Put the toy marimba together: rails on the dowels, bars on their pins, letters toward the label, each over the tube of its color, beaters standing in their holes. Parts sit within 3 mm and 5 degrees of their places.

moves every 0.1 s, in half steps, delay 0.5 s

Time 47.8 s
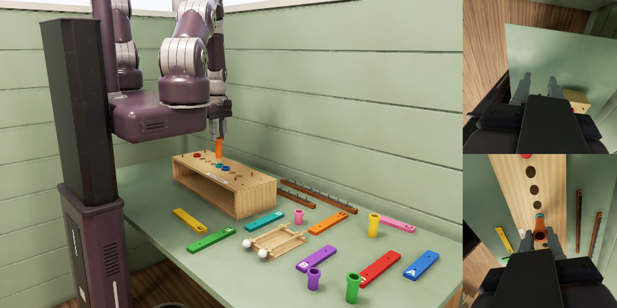C517 R482582566502600499580499559029e478461537 L382573608500600500580500559038e390450587

R491534511
R499522499
hold
hold
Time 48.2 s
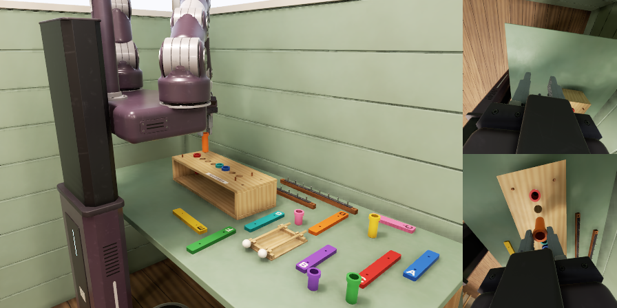C517 R472585581501600499580500559029e469469543 L382573608500600500580500559038e390450587

hold
hold
hold
R502498496
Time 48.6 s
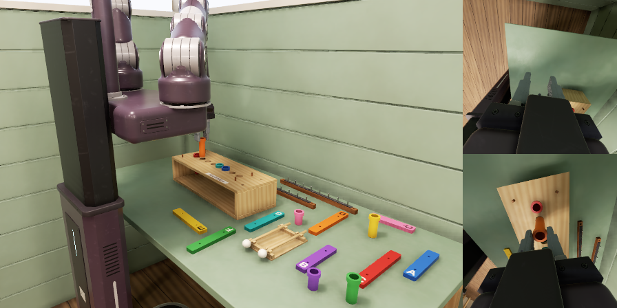C517 R470590582500600500580500559029e469473545 L382573608500600500580500559038e390450587

hold
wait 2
R502506496
R502512496
R502512496
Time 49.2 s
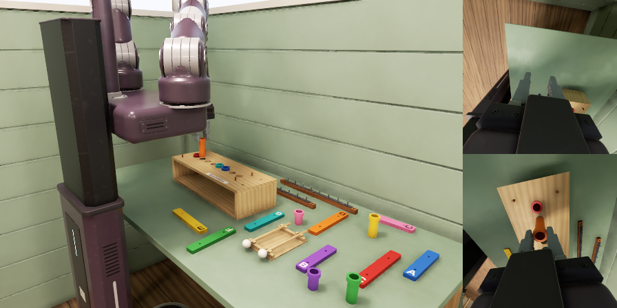C517 R470590582500600500580500559029e469473545 L382573608500600500580500559038e390450587

R500510497
R500508497
R500508497
R500514497
R500522497
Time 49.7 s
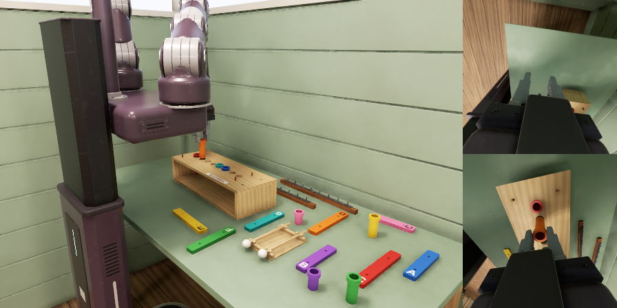C517 R471592582500600500580500559029e469474546 L382573608500600500580500559038e390450587

R501534499
R501542499
R501544499
R500542497
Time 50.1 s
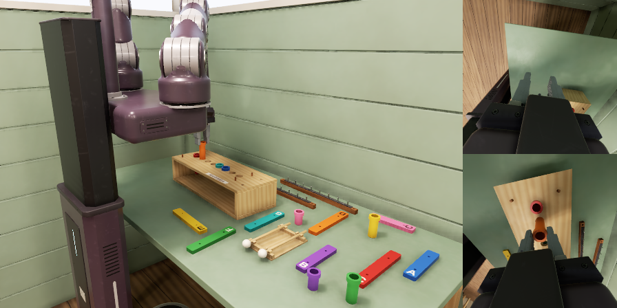C517 R471594582500600500580500559029e469476547 L382573608500600500580500559038e390450587

R500530497
R500518497
hold
hold
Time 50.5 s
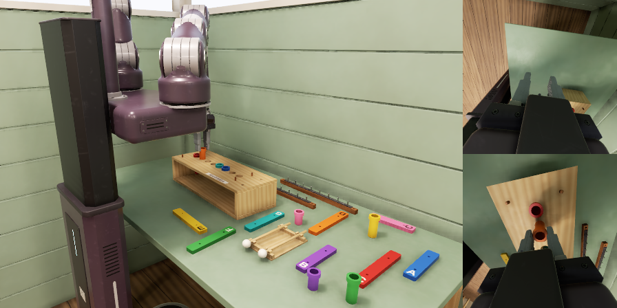C517 R471603582500600500580500559029e469484549 L382573608500600500580500559038e390450587

hold
R500500497500500500510
R500500497500500500508
hold
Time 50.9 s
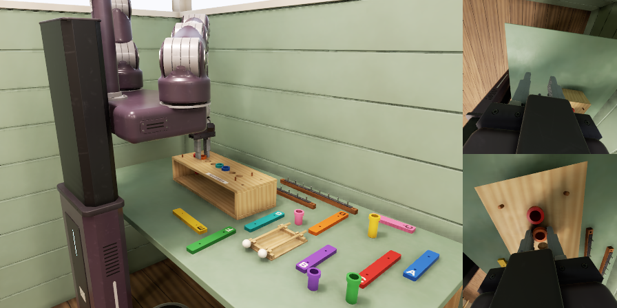C517 R471608582500600500580500559029e469488551 L382573608500600500580500559038e390450587

hold
R500490497
R500478497
R512470489
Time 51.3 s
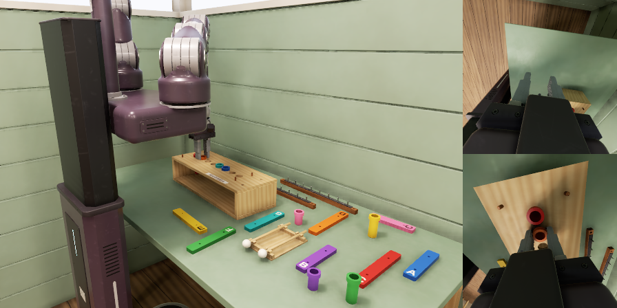C517 R471608582500600500580500559037e469488551 L382573608500600500580500559038e390450587

R530466474
R552470456
R572480439499500499500
R584490431499500499511
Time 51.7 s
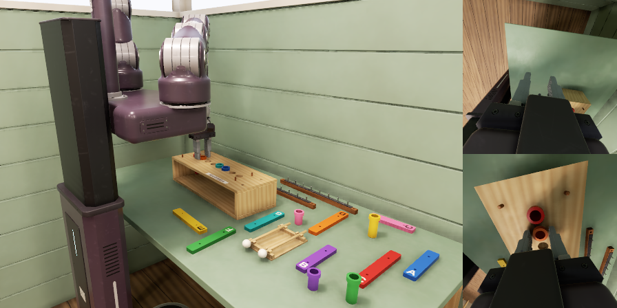C517 R471606582500600500580500559037e469486550 L382573608500600500580500559038e390450587

R588496430
R587500429
R585502427
R585502427
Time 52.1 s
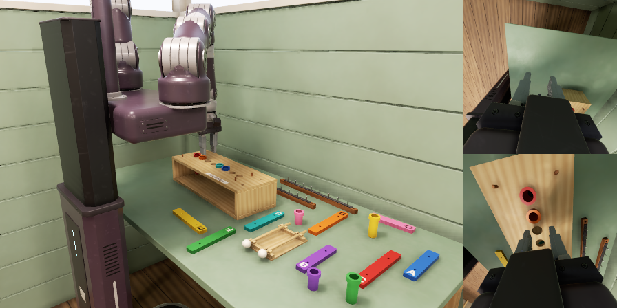C517 R483600571500600500580500560039e477478547 L382573608500600500580500559038e390450587

R588500427
R588500427
R587502426
R588502427
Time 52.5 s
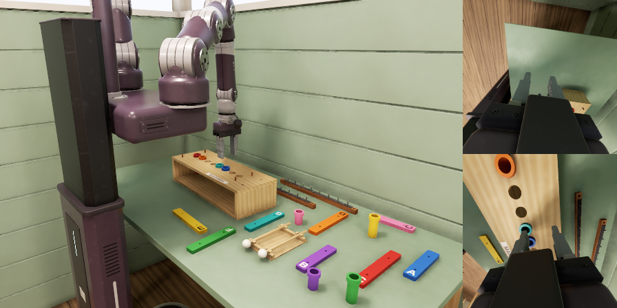C517 R502600556500600500580500559048e493475542 L382573608500600500580500559038e390450587

R588500427
R587500429
R588500427500500497500
R588500427
